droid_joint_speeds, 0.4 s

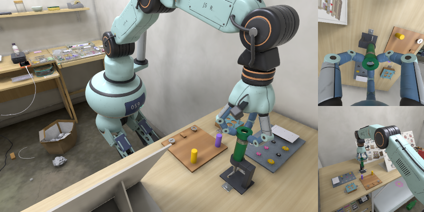R joints 15 42 53 3 73 -164, 611 -163 159, 2 0 -100, -85 53 -2, 31, tips 0 -25 131, 20 11 132, -20 11 132. Torso joints 204. Base. Camera 683 -564 478, -55 64 -53, 77 64 -4

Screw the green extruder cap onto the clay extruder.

[0.00, 0.01, 0.04, 0.00, -0.05, 0.00, 0.88, 0.000, 0.000, 0.000, 0.000, 0.000, 0.000, 0.000, 0.000, 0.000, 0.000, 0.000, 0.000, 0.000]
